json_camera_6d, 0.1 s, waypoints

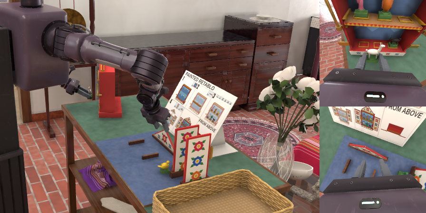R 8 88 1651, 27 64 71, 81 25 -53, 40. L -386 -64 2144, 84 48 25, 6 37 -93, 35. Base. Camera 825, 4 -93 -37
{"right": {"position": [0.008, 0.088, 1.651], "rotation": [0.521, -0.723, 0.453, 0.809, 0.249, -0.532], "gripper": 0.040}, "left": {"position": [-0.386, -0.064, 2.144], "rotation": [0.537, -0.796, -0.281, 0.064, 0.371, -0.927], "gripper": 0.035}, "base": [0.000, 0.000, 0.000]}

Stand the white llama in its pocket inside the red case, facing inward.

{"right": {"position": [0.009, 0.088, 1.651], "rotation": [0.522, -0.723, 0.453, 0.809, 0.250, -0.532], "gripper": 0.040}, "left": {"position": [-0.385, -0.069, 2.162], "rotation": [0.536, -0.802, -0.263, 0.101, 0.371, -0.923], "gripper": 0.000}, "base": [0.000, 0.000, 0.000]}
